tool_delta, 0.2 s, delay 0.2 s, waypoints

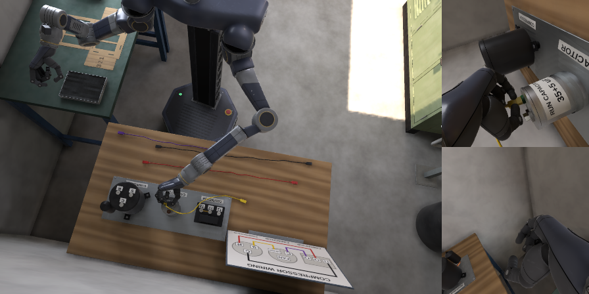R -571 1014 573, 34 64 -68, -89 0 -45, 13, tips 17 27 107, 18 67 108, 6 44 74, -10 40 66, -21 39 59. L -165 1254 168, -18 45 -87, 97 -6 -24, 1, tips 16 -37 106, 19 -59 109, 6 -46 62, -10 -43 55, -22 -42 50. Base. Camera 1360, 5 95 32, 100 -5 0

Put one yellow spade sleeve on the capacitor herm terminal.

R499500500500501500499t500500500i500500500m500500499r500500500l500500499 L517503507512499477499t506474480i507528477m500501500r500500500l500500500 B500500500
